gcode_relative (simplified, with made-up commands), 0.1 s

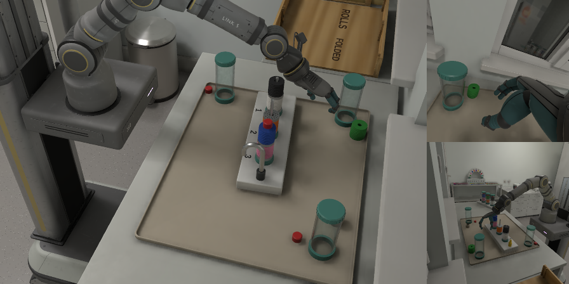R 662 78 133, 17 35 -92, 88 -47 -1, 47, tips 13 9 105, 20 69 105, 6 69 105. Base. Camera 680 -951 969, -20 68 -70, 96 28 0

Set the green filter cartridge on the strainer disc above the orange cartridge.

G91 G1 X18.2 Y6.9 Z-10.2 A0.8 B-0.9 C-0.4 S47.2
